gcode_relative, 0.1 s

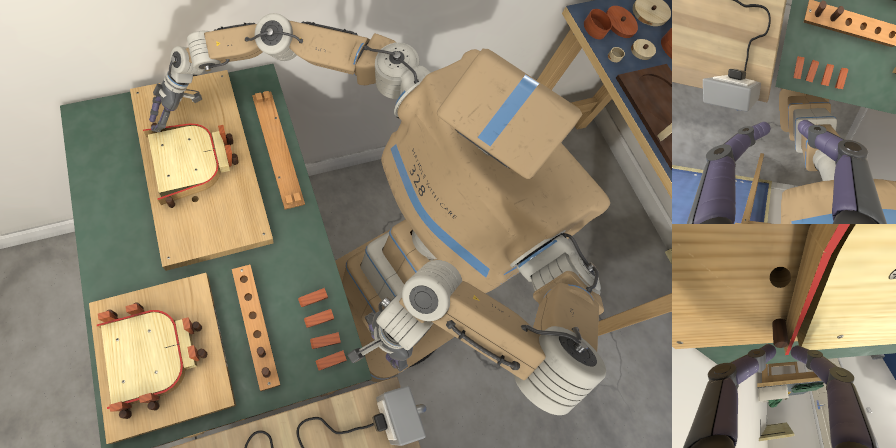R 517 -677 78, 60 -5 -80, 24 96 13, 17, tips 0 -18 146, 0 16 146. L 361 189 332, 0 0 -100, 0 -100 0, 32, tips 0 24 146, 0 -24 147. Base. Camera 575 246 1327, -25 -30 -92, -85 53 6

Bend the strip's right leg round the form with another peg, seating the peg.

T1 G91 G1 X0.0 Y-0.2 Z7.3 A0.0 B0.0 C0.0 S37.6
T1 M100 (index) 0.0 -1.0 -0.1
T2 G91 G1 X-0.4 Y0.1 Z0.1 A0.0 B0.0 C0.0 S32.3
